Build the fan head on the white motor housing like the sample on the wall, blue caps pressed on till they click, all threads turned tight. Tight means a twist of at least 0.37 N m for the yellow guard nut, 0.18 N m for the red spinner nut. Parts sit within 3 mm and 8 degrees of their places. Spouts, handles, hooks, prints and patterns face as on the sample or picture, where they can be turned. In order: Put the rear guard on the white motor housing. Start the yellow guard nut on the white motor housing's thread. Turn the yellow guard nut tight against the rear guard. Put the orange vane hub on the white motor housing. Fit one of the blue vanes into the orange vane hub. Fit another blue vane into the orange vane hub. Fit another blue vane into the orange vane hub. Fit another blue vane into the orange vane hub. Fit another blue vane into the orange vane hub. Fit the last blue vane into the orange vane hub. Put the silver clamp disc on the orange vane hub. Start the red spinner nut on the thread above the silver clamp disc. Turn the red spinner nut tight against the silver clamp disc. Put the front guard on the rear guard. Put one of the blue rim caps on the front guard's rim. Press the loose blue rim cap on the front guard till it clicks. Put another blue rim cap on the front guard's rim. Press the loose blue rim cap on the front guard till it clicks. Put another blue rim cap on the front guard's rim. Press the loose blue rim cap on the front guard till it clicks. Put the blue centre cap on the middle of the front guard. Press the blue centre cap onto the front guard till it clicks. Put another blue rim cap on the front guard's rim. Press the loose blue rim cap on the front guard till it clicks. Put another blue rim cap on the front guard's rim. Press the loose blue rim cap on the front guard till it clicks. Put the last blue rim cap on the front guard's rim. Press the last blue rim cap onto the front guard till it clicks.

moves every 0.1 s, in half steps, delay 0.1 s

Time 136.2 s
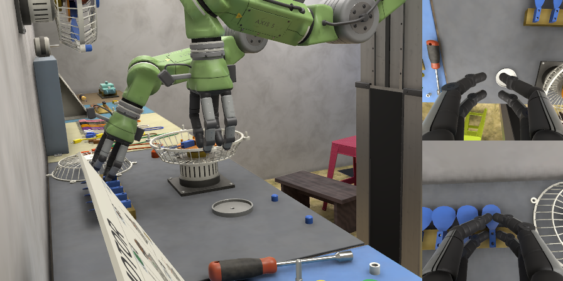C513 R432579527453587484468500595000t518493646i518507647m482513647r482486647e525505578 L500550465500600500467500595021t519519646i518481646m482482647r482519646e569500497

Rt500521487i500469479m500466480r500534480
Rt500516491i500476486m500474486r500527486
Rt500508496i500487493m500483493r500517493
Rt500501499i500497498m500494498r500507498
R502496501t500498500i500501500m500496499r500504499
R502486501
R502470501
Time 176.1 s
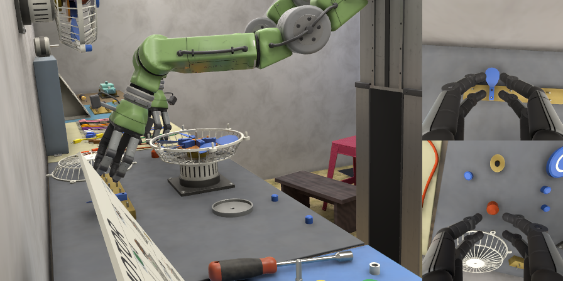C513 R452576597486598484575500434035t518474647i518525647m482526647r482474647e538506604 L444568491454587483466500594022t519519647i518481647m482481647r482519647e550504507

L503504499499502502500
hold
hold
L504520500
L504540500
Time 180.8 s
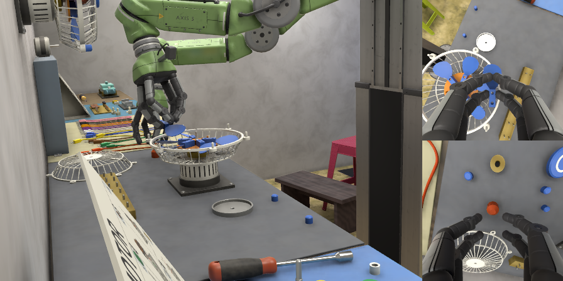C513 R452576597486598484575500434035t518474647i518525647m482526647r482474647e538506604 L477546510524593472426499433000t519507646i518493645m482488647r482512647e539490517

L542498535503428503500e514482492
L540498535501428503500e518490492
L538496536501428503500e521494491
L538498536502426501500e525500490
L535500537503426499500e527504491
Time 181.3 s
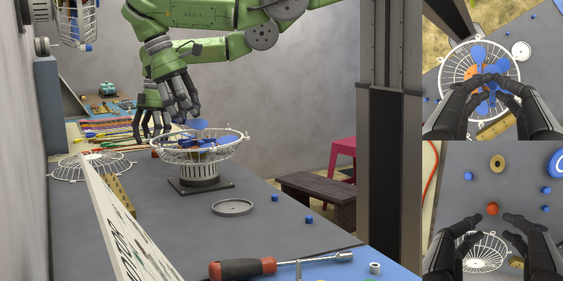C513 R452576597486598484575500434035t518474647i518525647m482526647r482474647e538505604 L487546520533594493481499402000t519507646i518493645m482488647r482512647e544487515

L533500536501428498500e529508492
L529500537501428496500e529510492
L527500536503428493500e529514492
L526504533505430491500e530518490
L524510528507434492500e530526488
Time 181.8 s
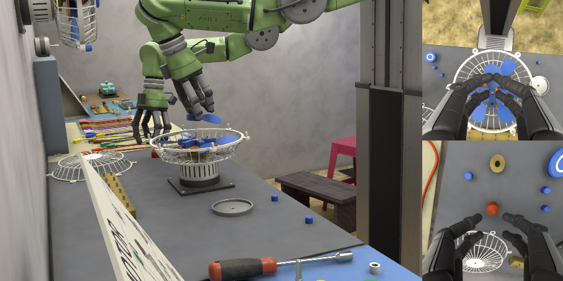C513 R452576597486598484575500434035t518474647i518525647m482526647r482474647e538505604 L495546530532593515544500410000t519507646i518493645m482488647r482512647e552489513

L518528520508448490500
L510540512511464489500
L503540503512482490500
L501534498512494492500
L501518498507498494500
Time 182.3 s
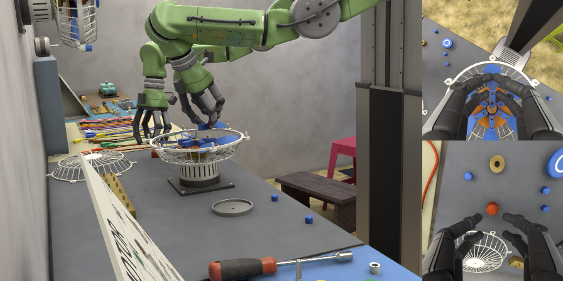C513 R453576597486598484575500434035t518474647i518525647m482526647r482474647e538506604 L498553536531589535575500434000t519507646i518493645m482488647r482512647e556497511

L503506499
hold
hold
hold
hold
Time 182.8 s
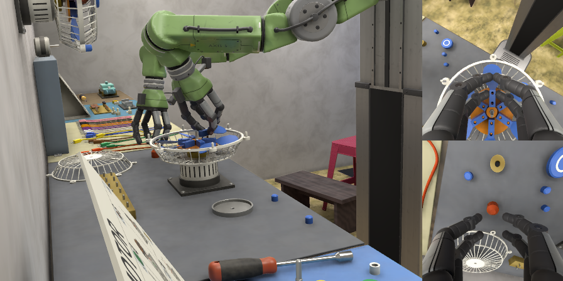C513 R453576597486598484575500434035t518474647i518525647m482526647r482474647e538506604 L498555536533587538576500435000t519507646i518493645m482488647r482512647e555498510

L501504496504502501500
L501506496507502503500
L503510497506502502500
L503512499
L503514499
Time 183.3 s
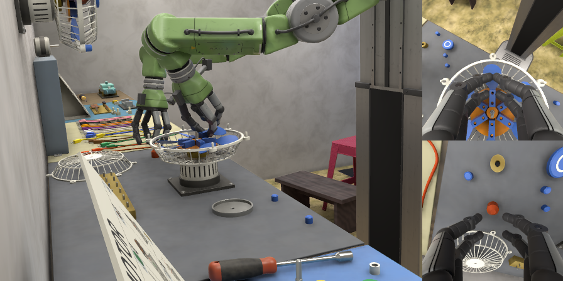C513 R452576597486598484575500434035t518474647i518525647m482526647r482474647e538506604 L498556536532586540575503434000t519507646i518493645m482488647r482512647e555499510

L502512501
hold
L503502499
hold
hold
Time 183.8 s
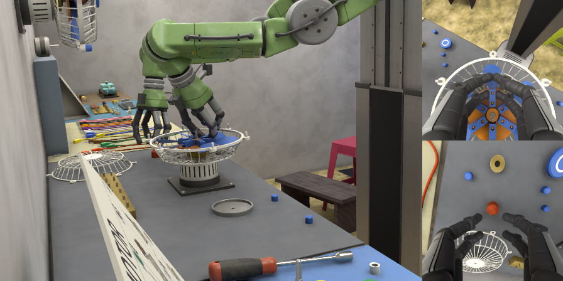C513 R452576597486598484575500434035t518474647i518525647m482526647r482474647e538506604 L498559536532586540575503434000t519507646i518493645m482488647r482512647e555500510

hold
Lt500501500i500499500m500504498r500496498
Lt500507501i500494501m500498499r500502499
Lt500510501i500490501m500495500r500505500
Lt500509501i500490501m500495500r500505500
Lm500495500r500505500
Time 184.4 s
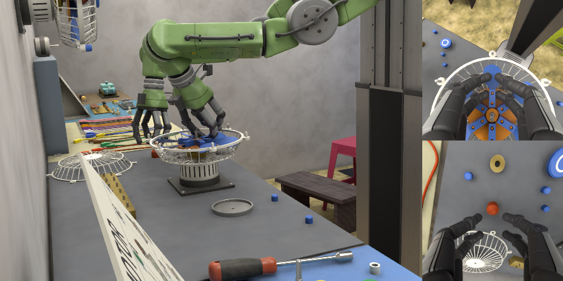C513 R452576597486598484575500434035t518474647i518525647m482526647r482474647e538506604 L498559536532586540575503434007t519512646i518489646m482486646r482514646e555500510

Lm500497500r500504500
Li500499500r500504500
Lm500498500r500503501
hold
hold
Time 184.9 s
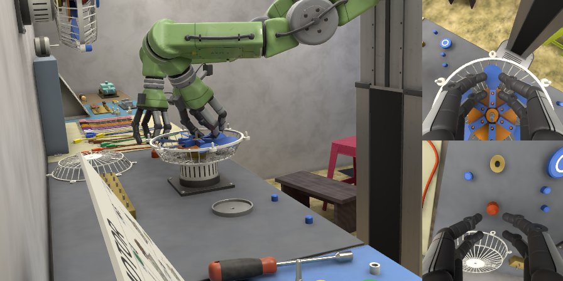C513 R453576597486598484575500434035t518474647i518525647m482526647r482474647e538506604 L498559536532586540575503434019t519517647i518482647m482483646r482518646e555500510

hold
Lm500499501
L503498499t500503500i500497500m500496501r500504500
L503486499t500509500i500492500m500489501r500511500
L503470499t500514500i500486500m500482500r500518500
L502452494501502503500t500517500i500483500m500482500r500519500
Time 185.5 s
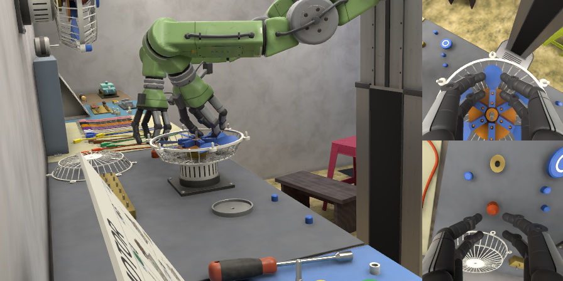C513 R452576597486598484575500434035t518474647i518525647m482526647r482474647e538506604 L498557536532586540575503434028t519523647i518478647m482476647r482524647e555499510

L505444487500506504500t500518500i500481500m500483499r500517500
L508454467499520513500t500518500i500481500m500484500r500515500
L514472445500534523500t500515500i500483500m500485500r500514500
L518486424499548532500m500490500
L521494412495558537500
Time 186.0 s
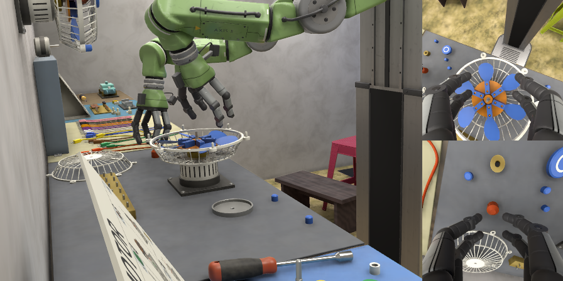C513 R452576597486598484575500434035t518474647i518525647m482526647r482474647e538506604 L499547527527590535562512422080t519549647i518452647m482451647r482548647e558494508

L521498405493564536500
L522500403491564535500
L522502403488566532500e544488491
L521504405485566529500
L520508407484566526500
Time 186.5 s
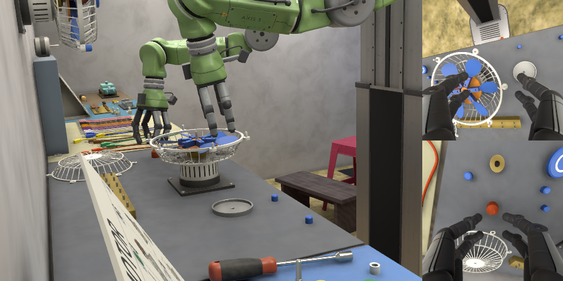C513 R452576597486598484575500434035t518474647i518525647m482526647r482474647e538505604 L504547503513598517506516402086t519551647i518449647m482449647r482552647e571492505

L521514412483562523500
L518522424485554518500
L514532439486544514500
L510552463491526507500
L504566484494512504500
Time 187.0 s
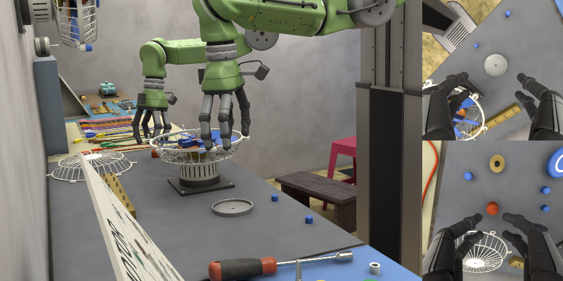C513 R453576597486598484575500434035t518474647i518525647m482526647r482474647e538505604 L507553483501600502458502409086t519551647i518449647m482449647r482552647e580493505

L501576496
L502576501
L502576501
L502570501
L502550501
